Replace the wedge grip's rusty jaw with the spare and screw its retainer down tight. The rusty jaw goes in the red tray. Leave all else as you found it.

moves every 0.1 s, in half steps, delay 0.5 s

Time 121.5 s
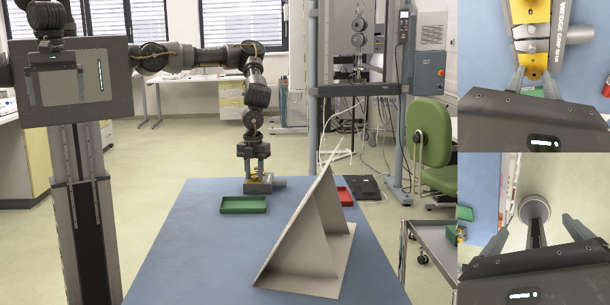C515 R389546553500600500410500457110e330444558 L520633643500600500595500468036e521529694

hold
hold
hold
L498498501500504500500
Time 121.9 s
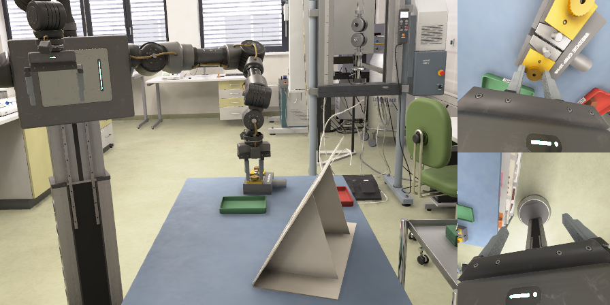C515 R389546553500600500410500457110e330444558 L519633643500600500599500513036e521529694

L498498501500538500500
L498498501500582500500
L498498499500608500500
L499498498500614500500
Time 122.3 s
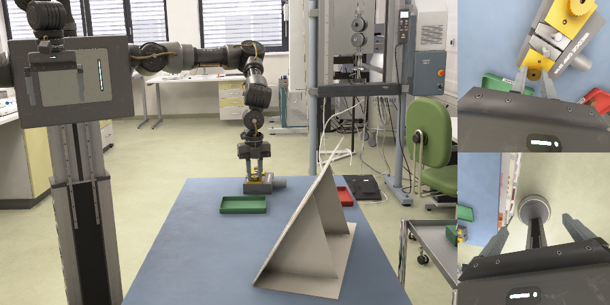C515 R389546553500600500410500457110e330444558 L520633643500600500599500513027e521529694

L499498498500614500500
L499498498500616500500
L499500498500616500500
L499500498500616500500
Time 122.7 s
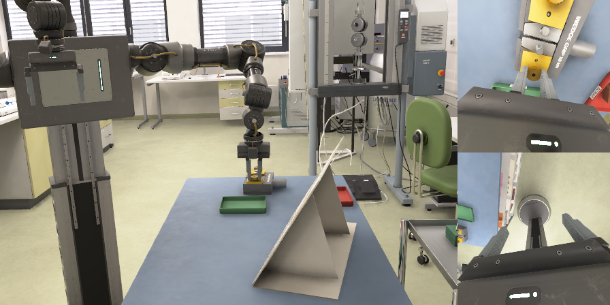C515 R389546553500600500410500457110e330444558 L520633643500600500597500475026e521529694

L499500498500616500500
L499498498500614500500
L499498498500614500500
L499500498500616500500
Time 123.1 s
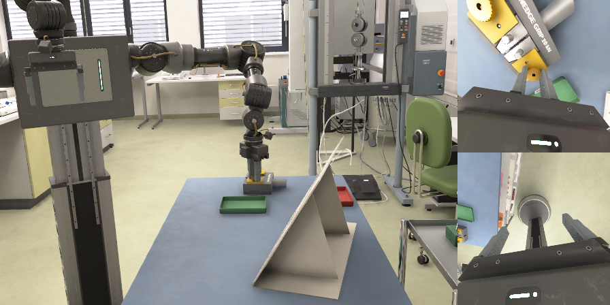C515 R389546553500600500410500457110e330444558 L520633643500600500537500407025e521530694

L499500498500616500500
L499500498500614500500
L499500498500598500500
L499500498500576500500
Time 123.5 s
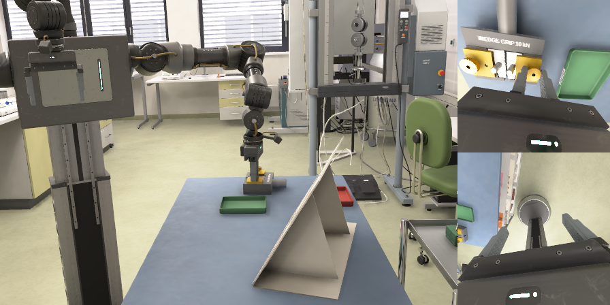C515 R389546553500600500410500457110e330444558 L520634643500600500466500406025e521530694

L498498499500564500500
L498498499500560500500
L498498499500548500500
L498498501500494500500
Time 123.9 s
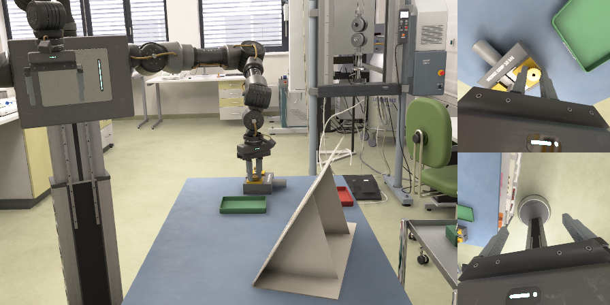C515 R388546553500600500410500457110e330444558 L520634643500600500408500460025e521530694

hold
hold
hold
hold
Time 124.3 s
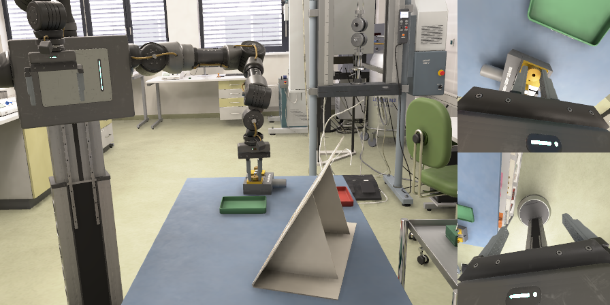C515 R389546553500600500410500457110e330444558 L520634643500600500400500502026e521530693

L498500501500496500513
hold
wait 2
L500496500
L502482499
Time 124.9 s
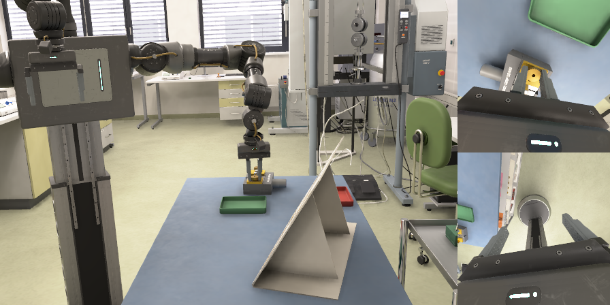C515 R389546553500600500410500457110e330444558 L520634643500600500400500497025e521530693

L502464499500500500508
L500440500
L498418501500500500513
L498408501
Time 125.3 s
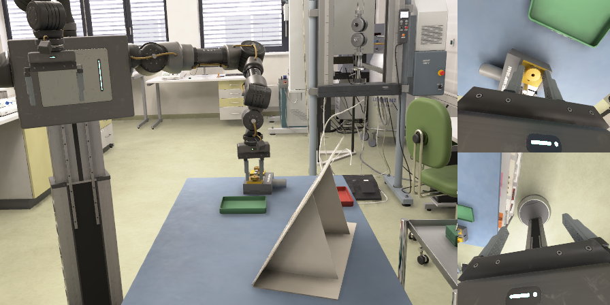C515 R388546553500600500410500457110e330444558 L519634643500600500400500495038e521530694

L500408500500500500508
L500422500
L500436500500500500503
L500456500
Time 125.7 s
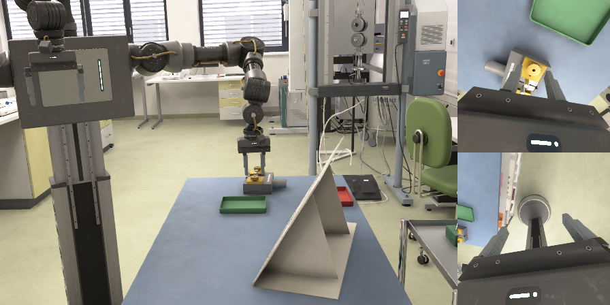C515 R389546553500600500410500457110e330444558 L520627643500600500400500495046e521524694

L500470500
L500484500
hold
hold
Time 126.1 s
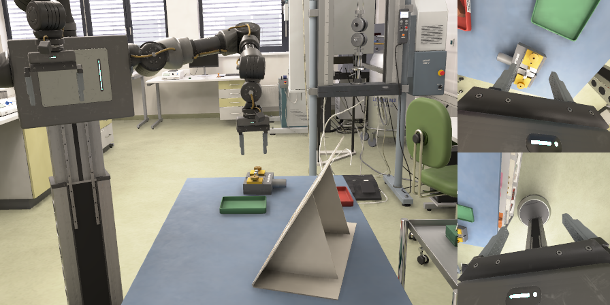C515 R388546553500600500410500457110e330444558 L520606643501600500400501495070e518509698

hold
hold
hold
hold
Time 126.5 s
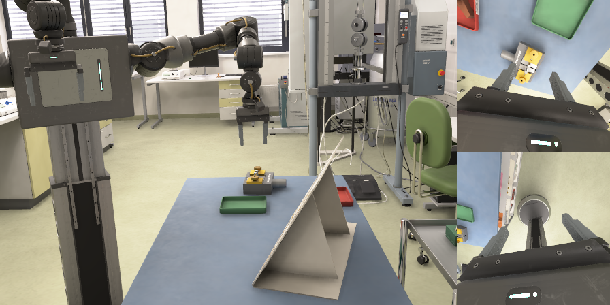C515 R389546553500600500410500457110e330444558 L520601643501600500400501495070e517507698

hold
hold
hold
hold
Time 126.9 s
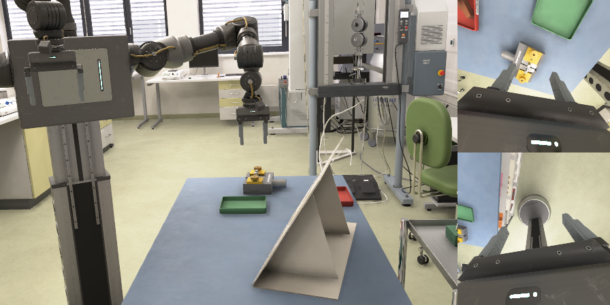C515 R389546553500600500410500457110e330444558 L520601643501600500400501495070e517507698

hold
hold
hold
hold
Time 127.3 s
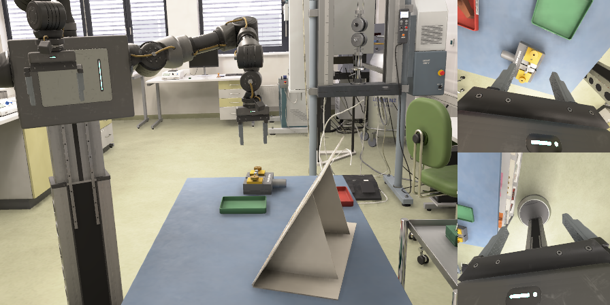C515 R389546553500600500410500457110e330444558 L520601643501600500400501495070e517507698

done
